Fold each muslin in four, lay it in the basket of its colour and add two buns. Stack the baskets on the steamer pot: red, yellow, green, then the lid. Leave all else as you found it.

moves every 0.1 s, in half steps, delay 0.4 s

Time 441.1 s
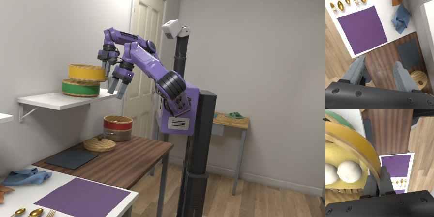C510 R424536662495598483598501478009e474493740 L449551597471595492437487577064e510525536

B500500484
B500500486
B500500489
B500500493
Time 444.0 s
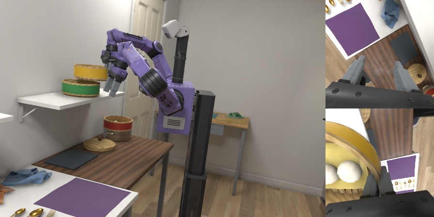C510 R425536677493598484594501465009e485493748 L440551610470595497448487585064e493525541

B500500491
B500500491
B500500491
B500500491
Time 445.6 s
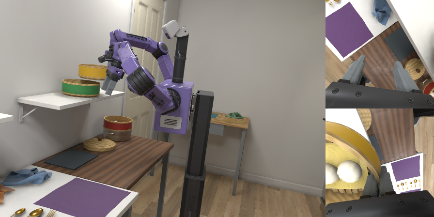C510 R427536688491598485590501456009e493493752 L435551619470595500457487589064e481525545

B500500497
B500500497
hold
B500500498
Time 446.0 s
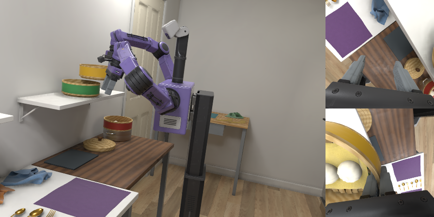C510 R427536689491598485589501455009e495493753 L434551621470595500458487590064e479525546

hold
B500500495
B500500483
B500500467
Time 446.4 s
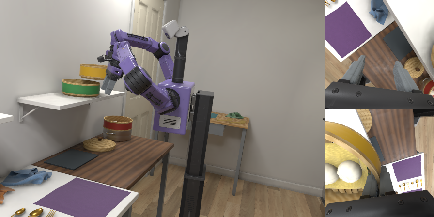C510 R427536690491598485589501454009e495493753 L434551622470595500459487590064e478525547

R501498504 B500500458
B500500463
L501500504 B500500480
hold
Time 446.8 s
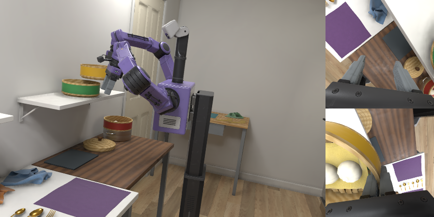C510 R428536692491598485588501452009e497493754 L433551623470595501461487591064e476525548

R500498492 L502500493
L500500492
hold
hold
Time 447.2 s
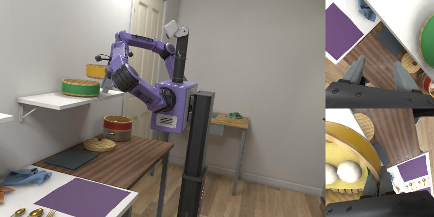C510 R431536704489598486583501444009e506493757 L430551635470595503470487595064e464525554

hold
hold
hold
hold
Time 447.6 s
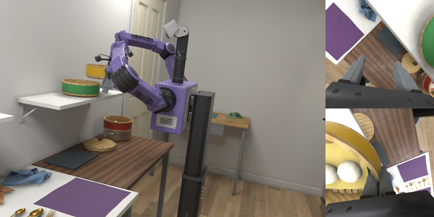C510 R431536702489599487583501444009e506493757 L430551633470595504470487594064e465525554

hold
hold
R506502516501498501500
R511504530501496501500
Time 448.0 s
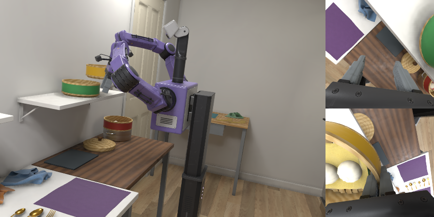C510 R431536702489598486583501444009e506493757 L430551633470595504470487594064e465525554

R518508553501492501500
R525512569501488501500
R530514581501486501500
R531516585501486501500
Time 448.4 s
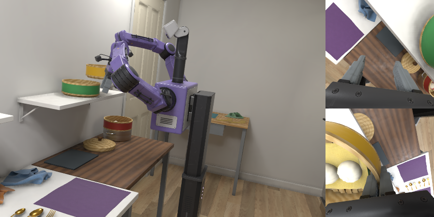C510 R431536703489598486583501444009e506493757 L430551633470595504470487594064e465525554

R530516584501488501500e536532561
R528516582501488501500
R527516581503488503500
R528514582504486502500
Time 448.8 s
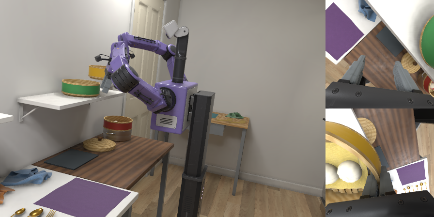C510 R435538713490598486586502450009e511496766 L430551633470595504470487594064e465525554

R528514582504486502500
R531514582501486501500
R528514582501486501500
R528512582501486501500e535546542
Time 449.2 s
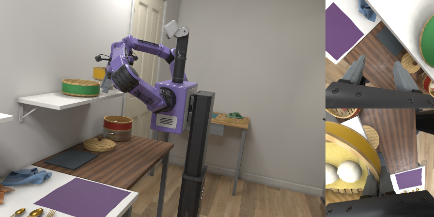C510 R440541728490598485590502456009e517502777 L430551633470595504470487594064e465525554

R528510582501486501500
R528510582501486501500
R528508582501484501500e525552534
R527506584503484500500e522552531
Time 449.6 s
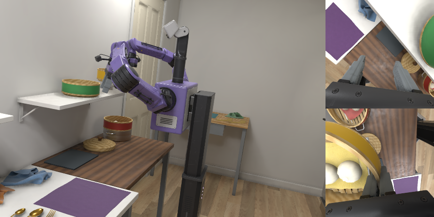C510 R445544743491598484593503464009e525508785 L430551633470595504470487594064e465525554

R528506585503484500500
R528508585501484501500
R527506584501484501500
R527506584501484501500
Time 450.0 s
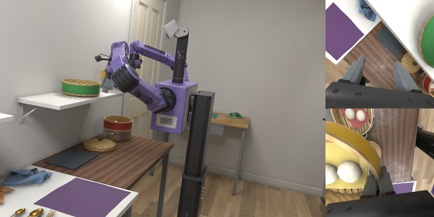C510 R450547757492598484596503473009e530517791 L430551633470595504470487594064e465525554

R527506584501486501500
R528508582501484501500
R527516581501484501500
R523526576501482501500
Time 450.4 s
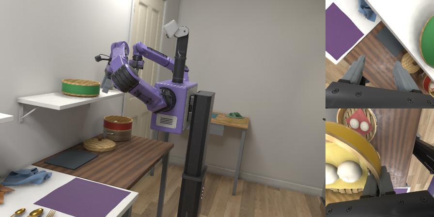C510 R454548772494598483598503483009e535525796 L430551633470595504470487594064e465525554

R515548562501484501500
R509566546500486500500
R501582528501488499500
R496588517501490501500
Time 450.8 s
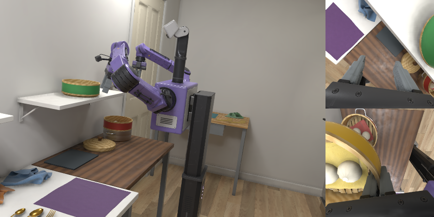C510 R459550787495598483600504492009e539530797 L430551633470595504470487594064e465525554

R494592508501490501500
R493592507500490503500
R494590505501490501500
R493590507500490503500
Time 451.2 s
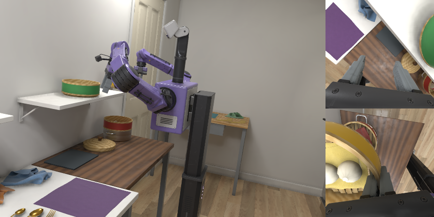C510 R461561796497598482600503501009e541537799 L430551633470595504470487594064e465525554

R493584507500492503500
R491578505500494503500
R491570502
R493566501
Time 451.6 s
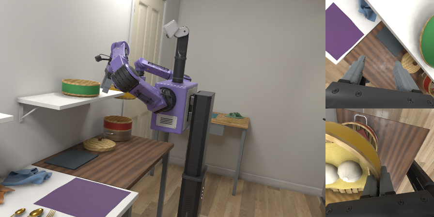C510 R460577798499598483600503508009e542543800 L430551633470595504470487594064e465525554

R492564500
R492564500501498501500
R490564501
R490560501
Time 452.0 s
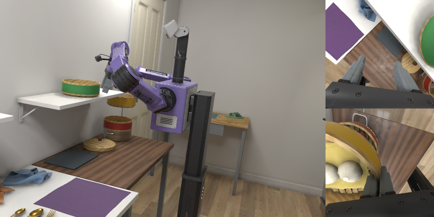C510 R458592799499598483599503512009e542546801 L430551633470595504470487594064e465525554

R492552500
R494538500
R497520500
R500508500499498501500
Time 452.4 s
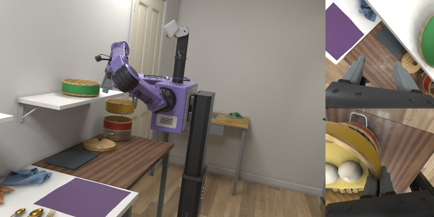C510 R457604799499599483599503513009e541547801 L430551633470595504470487594064e465525554

hold
hold
hold
hold
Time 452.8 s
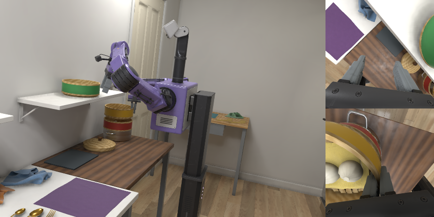C510 R456612799499599483599503513009e539547801 L430551633470595504470487594064e465525554

hold
R499496499
hold
R499496499
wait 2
R501502499
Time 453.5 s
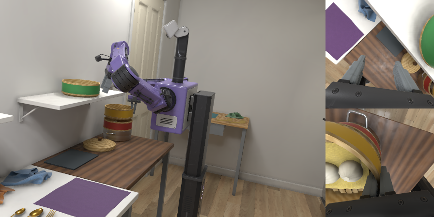C510 R456612799500598483599503514009e539547801 L430551633470595504470487594064e465525554

R500508497
R502516496
R502522496
R501524499
R501522499500500503500
R500516500
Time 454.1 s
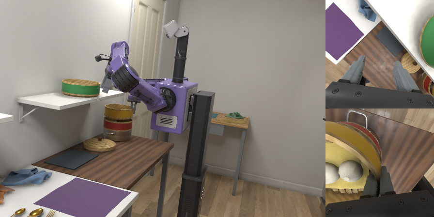C510 R456612799500598483599503513009e539547801 L430551633470595504470487594064e465525554

R500512497
R500508500
R500506500
R500502500
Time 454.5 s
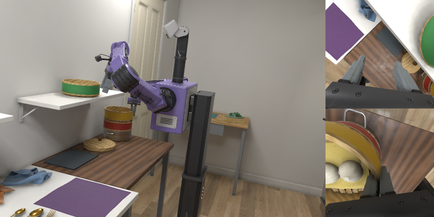C510 R456617798500598483599503514009e538547801 L430551633470595504470487594064e465525554

hold
hold
R500502500499500499512
R500500500
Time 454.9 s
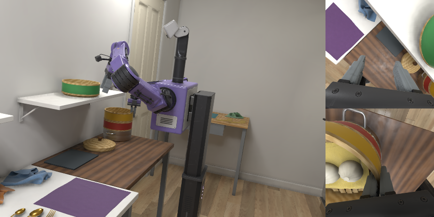C510 R456619798499598483599503514009e538547801 L430551633470595504470487594064e465525554

hold
hold
hold
hold
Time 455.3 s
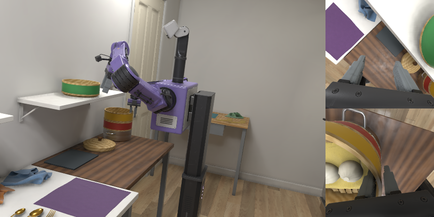C510 R456619798500598482599503513021e538547801 L430551633470595504470487594064e465525554

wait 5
R500488500
R500476500
R500456500
R501442499
R500432497
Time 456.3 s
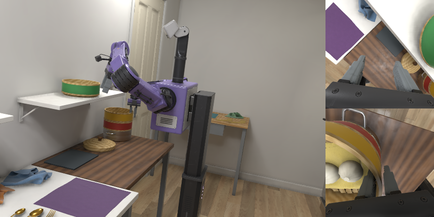C510 R456619798500598482599503513021e538547801 L430551633470595504470487594064e465525554

R499428496
R497418494503498500500
R495408491503494500503
R492394485504490499500e487476498
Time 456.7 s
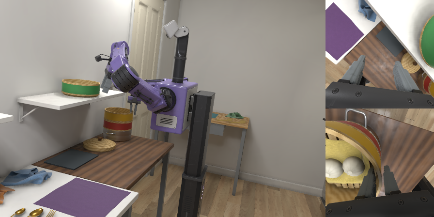C510 R456612798500598482599503513021e539547801 L430551633470595504470487594064e465525554

R490384477506486497500e478464496
R490378474506484497500e472452493
R487376471507484499504e471440489
R483378467507484499500e467434484
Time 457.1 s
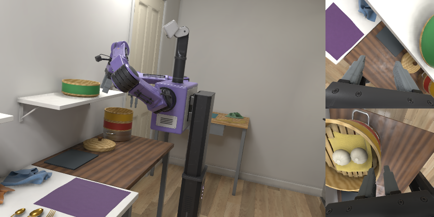C510 R455596797499599483599503515024e539543801 L430551633470595504470487594064e465525554

R478384458507482499500
R469398442507478499500
R457414425508476500500
R448428412508474503500
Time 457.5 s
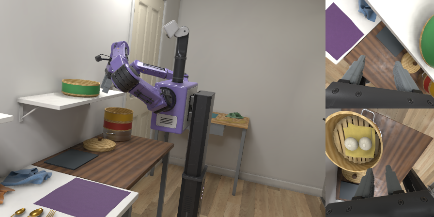C510 R453575793501599487597502524028e534534799 L430551633470595504470487594064e465525554

R444436405510472505503
R443440403510472505500
R442444402508472503500e433450450
R440454400507474505500
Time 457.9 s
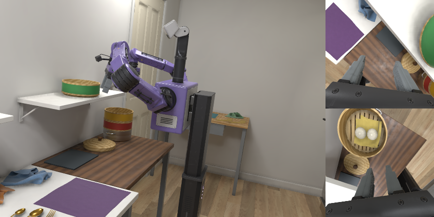C510 R449559784503600492594500535028e528524795 L430551633470595504470487594064e465525554

R439466399505474506500
R438480398507474507500
R438490398507474507500
R438498398505476509500
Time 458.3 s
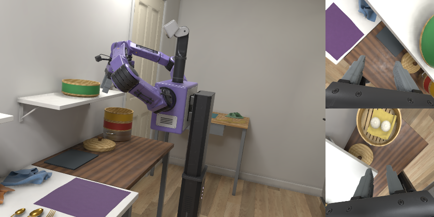C510 R438546765501600499585500552031e514512785 L430551633470595504470487594064e465525554

R436500399505476509500e434494444
R436502399505476509500e432500440
R435502400505476509500e431502433
R435502397505476509500e435502427
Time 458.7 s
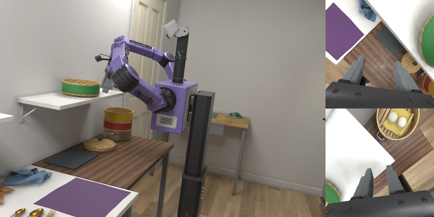C510 R428543749498600502577500564031e505508777 L430551633470595504470487594064e465525554

R435502397505476509500e438506422
R435502397505476509500e438510416
R437502403507476507500e442514412
R446500416507480507500e453514421
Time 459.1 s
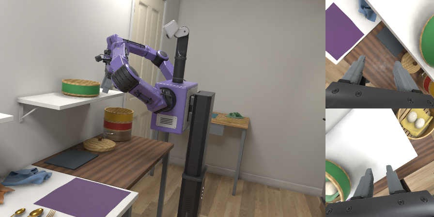C510 R417543731493600505567501574031e494507766 L430551633470595504470487594064e465525554

R459500437504484507500e465512437
R476500465
hold
R497500500
